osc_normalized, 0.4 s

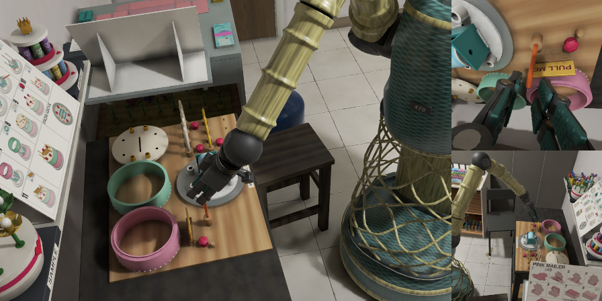R 789 -314 144, 19 -54 -82, 94 33 0, 26. Camera 1337 366 1104, -50 -52 -69, -64 76 -11

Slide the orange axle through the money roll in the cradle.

[0.002, -0.006, -0.004, 0.004, 0.004, -0.001, 1.00]
